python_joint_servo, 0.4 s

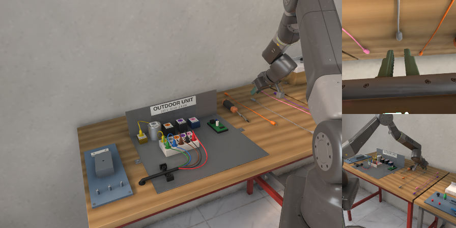R joints 69 60 63 53 24 109, 355 -673 831, 53 -46 -71, 66 75 0, 19. Torso joints 438. Base. Camera 168 496 1333, 43 -78 -46, -89 -44 -10
arm.servo_j([1.203, 1.052, 1.103, 0.921, 0.422, 1.903])
arm.gripper.move(0.019)
torso.move(0.438)
base.move(0.000, 0.000, 0.000)

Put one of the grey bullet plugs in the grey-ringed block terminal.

arm.servo_j([1.200, 1.053, 1.110, 0.941, 0.407, 1.897])
